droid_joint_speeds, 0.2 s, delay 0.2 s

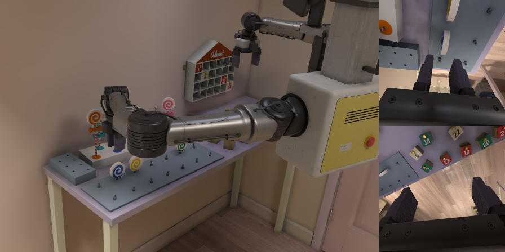R joints 113 20 -94 83 -69 96 -116, 544 -59 348, 0 0 -100, 0 -100 0, 94. L joints 111 89 -114 101 90 -87 -63, 402 571 145, 0 0 -100, -96 -26 0, 29. Torso joints 339. Base. Camera -728 986 764, 78 -48 -41, -50 -86 7

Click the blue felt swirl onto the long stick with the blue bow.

[0.00, 0.00, 0.00, 0.00, 0.00, 0.00, 0.00, 0.00, -0.09, -0.02, -0.05, -0.01, -0.02, 0.14, 0.02, 0.69, 0.000, 0.000, 0.000, 0.00]
